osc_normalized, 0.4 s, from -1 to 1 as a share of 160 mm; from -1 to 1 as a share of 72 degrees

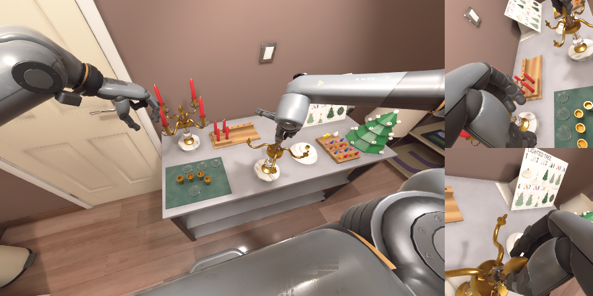R 455 -356 263, 2 -1 -100, 57 -82 2, 20, tips 17 28 124, 25 64 125, 6 64 124, -13 40 66. L 508 102 410, 2 -1 -100, -48 88 -1, 39, tips 17 -19 124, 26 -75 125, 6 -75 125, -13 -40 67. Base. Head -16 50. Camera 123 -21 690, 62 -18 -77, -27 -96 0

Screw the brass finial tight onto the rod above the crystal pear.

[-0.001, 0.000, -0.003, 0.006, -0.003, -0.595, 0.97, 0.023, 0.140, -0.072, -0.004, -0.073, -0.031, 0.000, -0.071, -0.034, 0.001, 0.001, -0.029, 0.000, 0.000, 0.000, 0.000, 0.000, 0.000, 0.18, 0.000, 0.000, 0.000, 0.000, 0.000, 0.000, 0.000, 0.000, 0.000, 0.000, 0.000, 0.000, 0.000, 0.000, 0.000, 0.000, 0.000]
